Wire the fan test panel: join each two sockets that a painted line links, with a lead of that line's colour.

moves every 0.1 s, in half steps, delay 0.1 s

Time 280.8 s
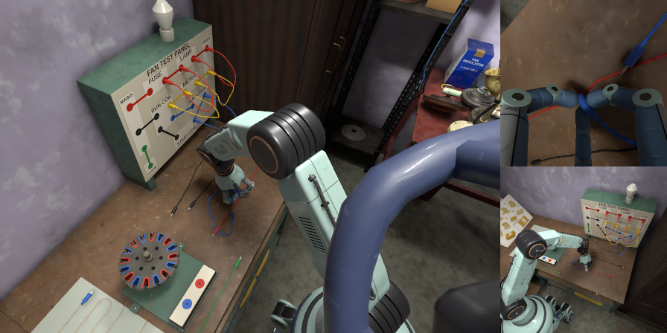C550 R499702392525596510404526493011t500484632i512506632m490505632e521583335

R474468512515440518500
R470476515517436517500
R468486515519438515500
R466492518520438513500
R466496518522438511500
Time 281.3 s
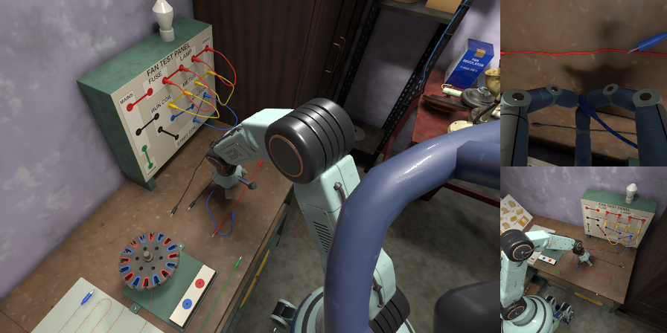C550 R490697397498594533420518443011t500484632i512506632m490505632e526575328

R468498517524438510500
R466500518526438510500
R466502518528442510500
R466502518532444509500
R467502520535446506500
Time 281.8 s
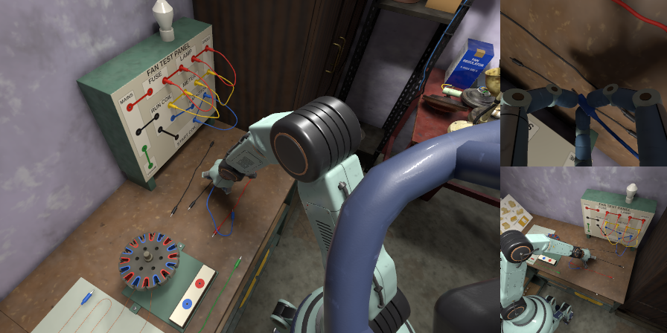C550 R480696402468583546460532414011t500484632i512506632m490505632e527575329

R465500520539446504500
R465500520541446503500
R467502520543448501500
R467504520547452500500
R465502520549454502500
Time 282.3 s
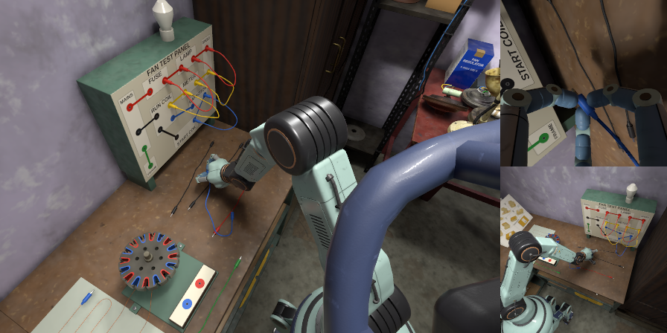C550 R469696407442562553501565424011t500484632i512506632m490505632e525582337

R463504520551456504500
R461506523552460506500
R457506523556460505500
R456510526558464507500
R452514528554470509500
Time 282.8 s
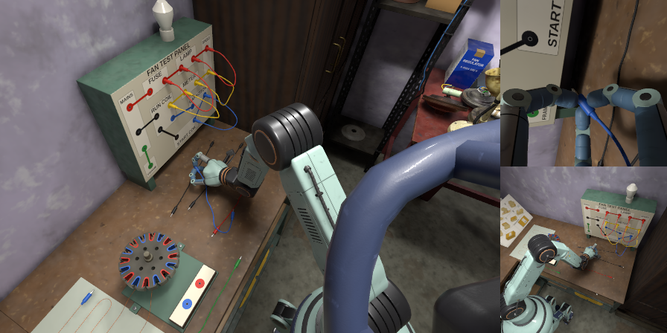C550 R457697413420533550519593470011t500484632i512506632m490505632e520597350

R448518529538478510500
R446520529524486508500
R452522526513492508500
R465520520507496505500
R479512509
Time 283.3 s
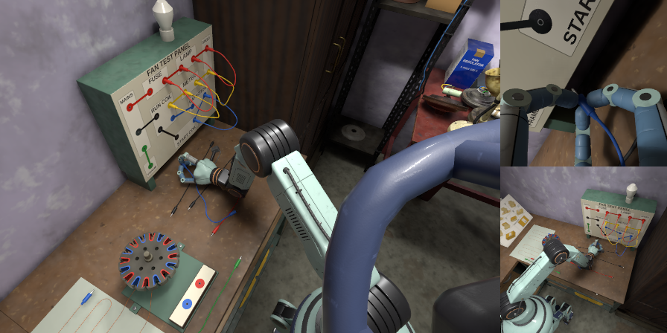C550 R444701420412516545515599493011t500484632i512506632m490505632e515613358

hold
hold
R500500500
hold
hold
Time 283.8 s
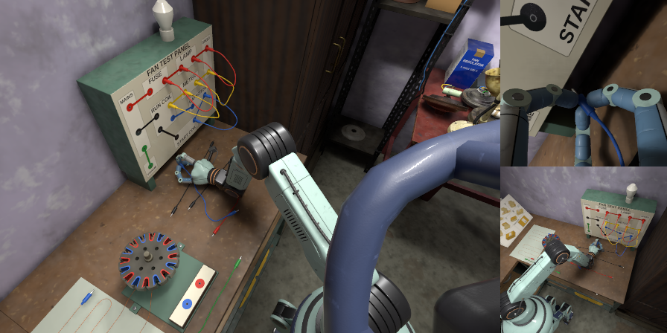C550 R443702420412516545515599493011t500484632i512506632m490505632e514614358

hold
hold
hold
hold
R489498506500500502500t500503498i493497496m506498496
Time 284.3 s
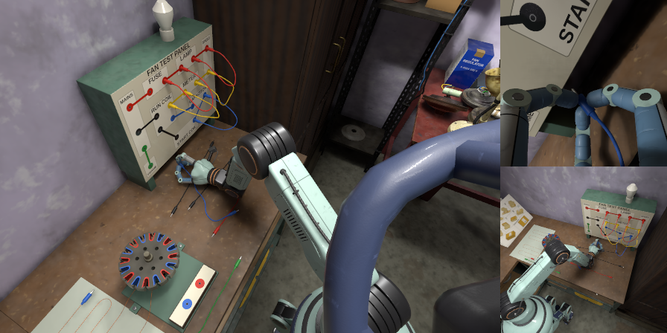C550 R443702420412516545515599493011t500484632i512506632m490505632e514614358

R478496512t500506496i489495493m510496493
R474498514t500508495i487494491m512494491
R476496514t500508495
R487492508503502506500m511495493
R500490500506502509500t500508495
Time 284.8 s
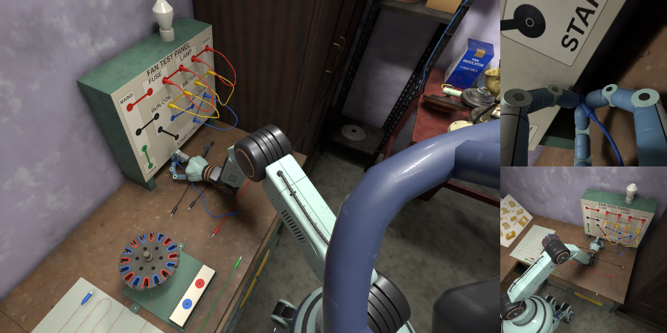C550 R438700423412514546512599494009t500485632i511505632m491504630e513617358

R506488497506500511500i488494492
R504486497506500513500m511498494
R504486497506500513500
R504488497506500513500
R504490499
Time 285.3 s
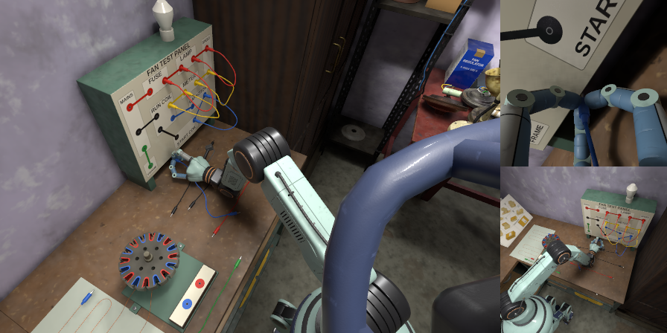C550 R439697423411501546501600499006t500488631i511505631m491504631e512619359

R504494499i488494492m512496492
R517494491498502498500t500504497
R534490482495502495500
R547474478493502495500
R550458484
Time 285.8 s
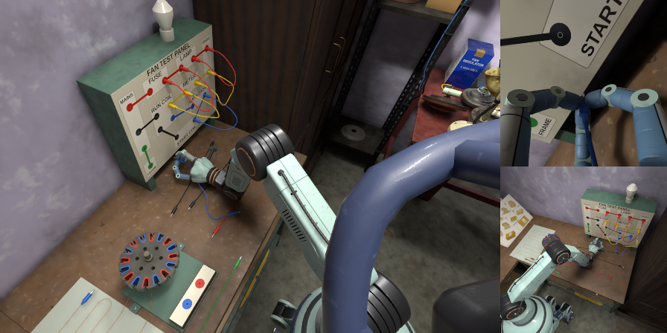C550 R445694420412504547503600497006t500489630i511505632m491504631e515613358

R534444496500498500500
R515438508505496503500i487495491
R506444511507498505500
R504454510507498505500
R503472506
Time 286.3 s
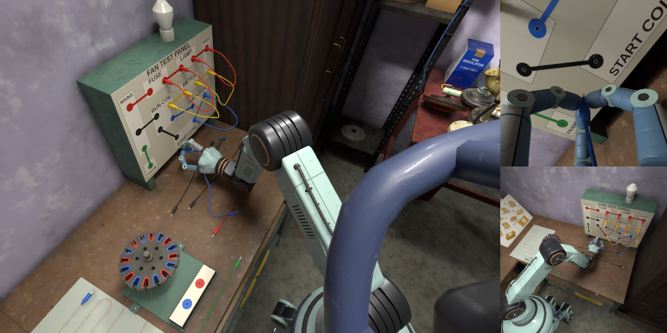C550 R450679421411500546500600500006t500489630i511505632m491504631e521602355

hold
hold
hold
Rt500503498m513497491
R513496504496502501500
R536490512488504500500
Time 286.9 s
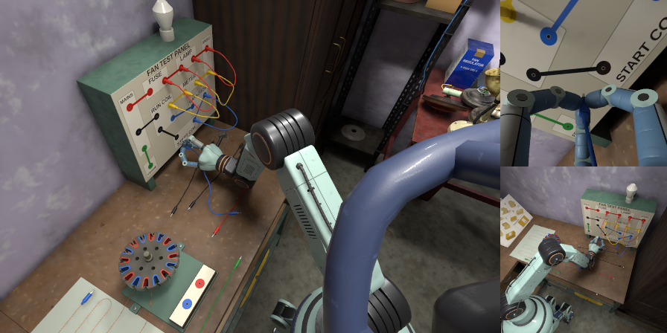C550 R451678421411500546500600500006t500488630i511505632m491504631e522601355

R555482527474506504500i487496491
R567474548457506511500
R568468566446506515500
R561464577444506517500
R544464584454506518500
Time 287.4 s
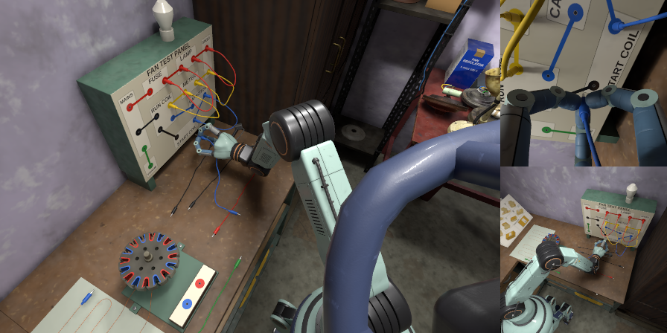C550 R467672433413509549491594466006t500488630i511505632m491504631e533594356

R525468593468504517500t500506497i487493491m512494491
R495478582488500512500
R466488562503496508500
R450496541509494507500
R452500526511494506500m513494491
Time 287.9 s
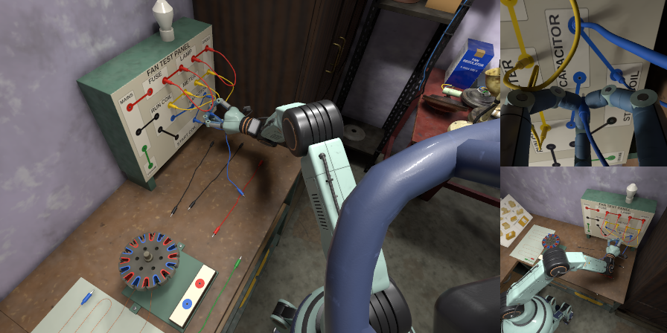C550 R466665453412507546481585451006t500488630i510505632m491504632e535603363

R468500515
R487500506
hold
hold
hold
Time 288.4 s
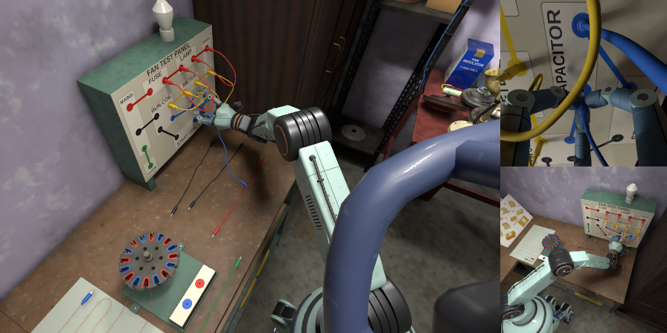C550 R461665456411504545480587454006t500488631i511505632m491503632e533607364

hold
R496500501502500500500
R494500503
R493500505
R491500506
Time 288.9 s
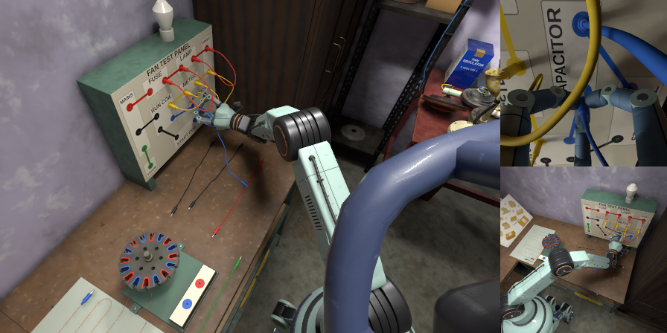C550 R460665457411503545481587455006t500488631i511505632m491503632e533608365

R489500506
R489500506
hold
hold
hold
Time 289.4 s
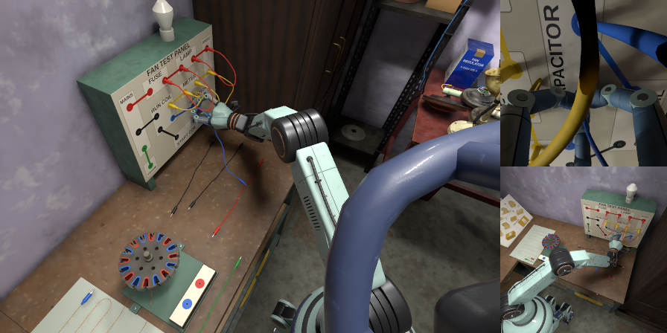C550 R458665457411503545481587455006t500488631i511505632m491503632e532609365

hold
hold
hold
hold
R497500505
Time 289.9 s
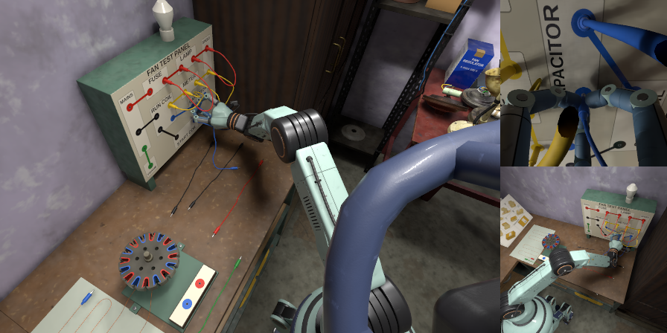C550 R458665458411503545481587455006t500488631i511505632m491503632e532609365

R493500507t500510493i482491486m518492486
R491500508t500511492i481490484m519491484
R491500508
Rt500508495i485493489m514494489
R502500502t500500499i496499496m503500496
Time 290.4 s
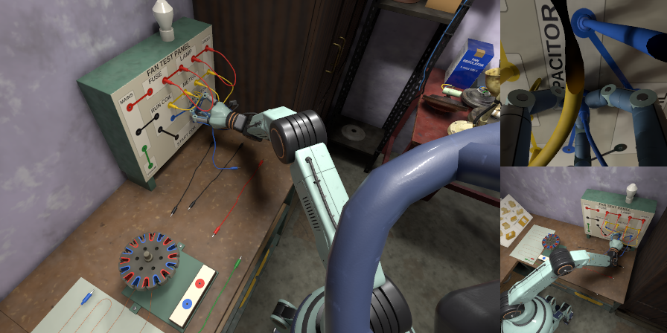C550 R456665458411503545481587455006t500489631i510505632m491503632e531610365

Rt500495502i503503500m496504500
Rt500494502i505504500m494505500
Rt500494502i505504501m494505501
Rt500497501m496503501
Rt500500501i501501501m499501501
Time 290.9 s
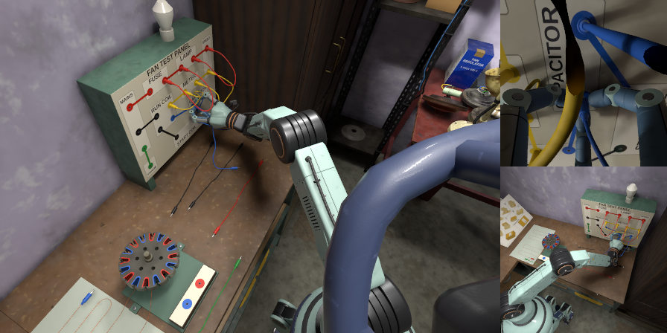C550 R457665459411503545480587455018t500483633i515508632m485508632e531610365

R502500500t500501500
R508500497503500504500m501500500
R515500491503502506500i499500500
R520502489503504506500t500504498i496497497m504498497
R522500488t500500499i499499499m501500499
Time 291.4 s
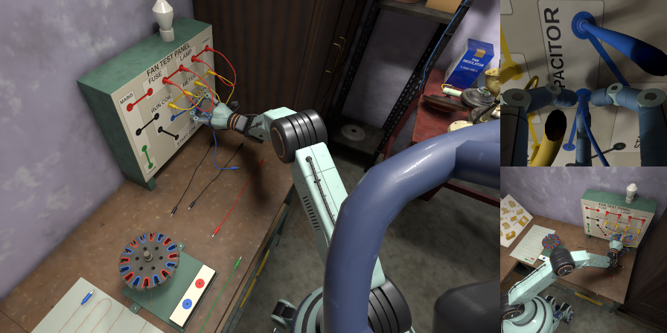C550 R459665457411500546478587456019t500483633i515509633m485509633e532609365

R515500493500500502500t500504497i494496496m506496496
Rt500507496i490494494m510494494
Rt500510494i487493491m512493491
Rt500501503i500500503m500500504
Rt500497503i502502503m498502503
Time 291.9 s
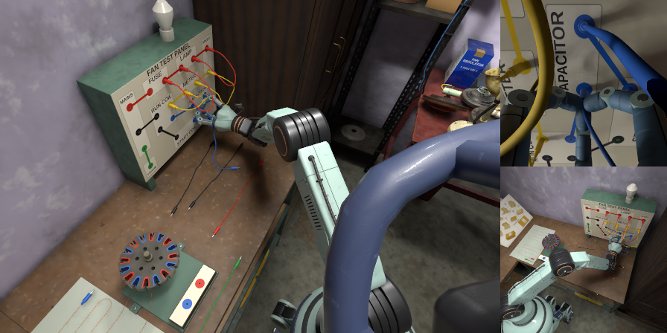C550 R462665456411499546476587457002t500490629i508504628m492504628e533608365

Rt500506497i490495494m509495495
Rt500517487i479488479m521488479
Rt500521482i474485471m526485471
Rt500520483
Rt500520483
R492500503t500521482i473485470m527485470
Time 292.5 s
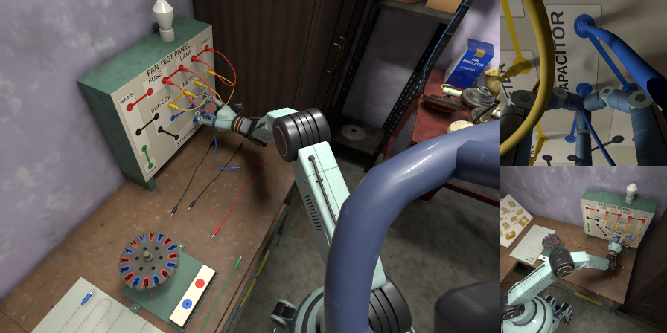C550 R462665456411499546476587457002t500491631i508504631m492504631e533608365

R489500506i473485469
R483500509
R479500509
R477502510
R478502512
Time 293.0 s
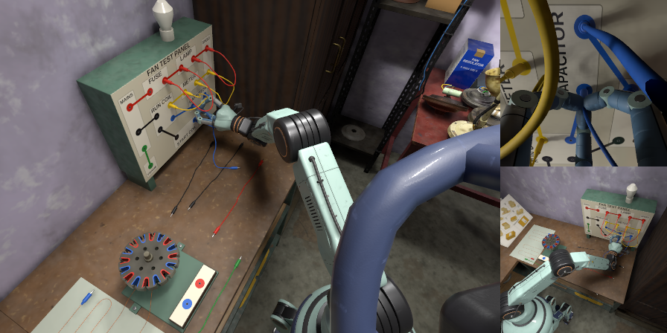C550 R461665457411499546476587457002t500491631i508505631m492505631e532609365

R478500512
R476500514
hold
hold
R489500506t500519484i475485473m525485473
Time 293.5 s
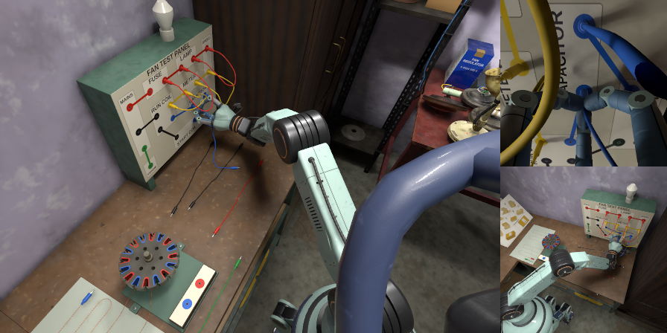C550 R460665457411499546476587457002t500491630i508505631m492505631e532610365

R498500502t500509492i485491487m515491487
R500500502t500496500i501501499m499500499
Rt500491502i508504502m493504502
Rt500490502i509506502m491505502
R500500500i509505502m491505502
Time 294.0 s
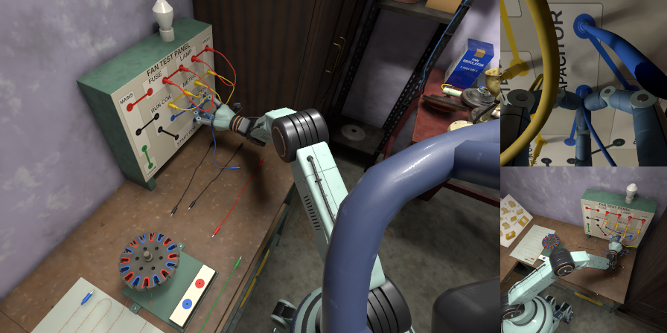C550 R460665457411499546476587457014t500484632i513507632m487507632e532609365

Rt500498501i503502501m497502501
R504500497t500497500i503502500m497502500
R522500488496502499500
R543498477491506497500
R563498465487510494500
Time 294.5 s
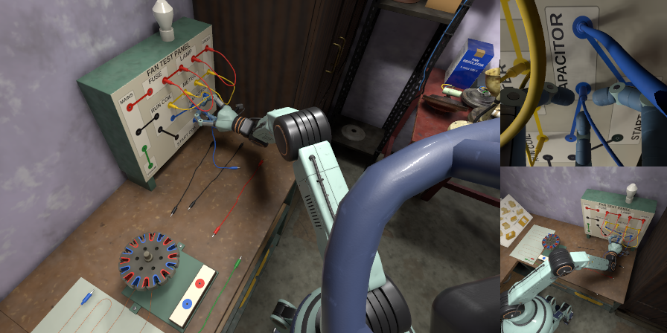C550 R465665454412501548476586455025t500479633i518510633m482510632e534605364

R574500459481512493500
R567502463470522489500
R557504466457534485500
R549504468453542485500
R543504469451544486500
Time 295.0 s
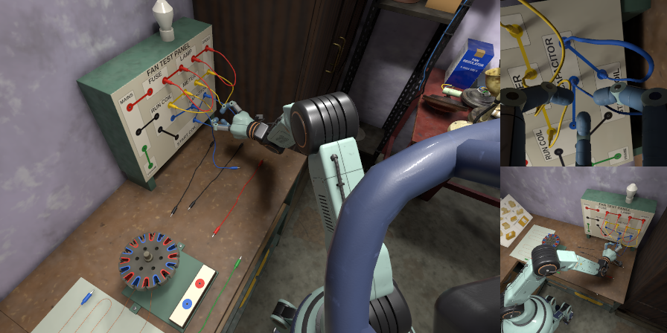C550 R483667445428526564470572437026t500479633i518511633m482510632e538585349

R539502465449546488500
R537500464452548490500
R530500461456548489500
R524500462460544488500
R518506463461542486500
